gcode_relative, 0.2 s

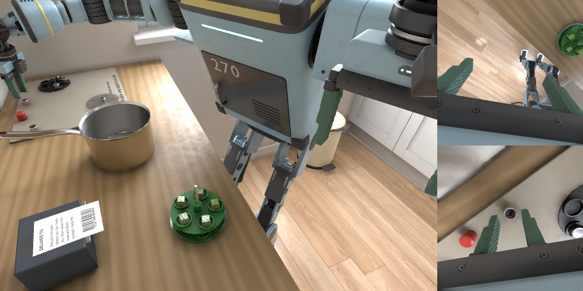R 464 -674 59, 6 -8 -99, -72 -70 1, 34. L 343 369 303, 0 0 -100, 0 -100 0, 110. Base. Camera 626 392 506, -57 -52 -64, -67 74 -1

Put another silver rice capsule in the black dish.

T1 G91 G1 X0.0 Y0.1 Z-14.4
